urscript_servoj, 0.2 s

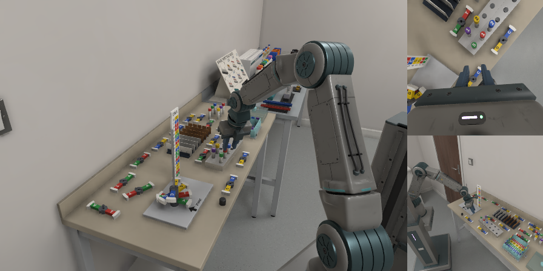R joints 117 28 12 100 -11 33 8, -122 -557 942, -11 -32 -94, -95 31 0, 28. Torso joints 471. Base. Camera 571 148 1491, -56 -69 -46, -79 62 2
servoj([2.0403, 0.4971, 0.2027, 1.7457, -0.1866, 0.5701, 0.1480])
rq_move(191)
set_torso([0.471])
set_base([0.000, 0.000, 0.0000])

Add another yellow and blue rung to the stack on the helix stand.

servoj([2.0417, 0.4970, 0.2029, 1.7465, -0.1860, 0.5698, 0.1470])
set_base([0.052, -0.003, -0.1058])
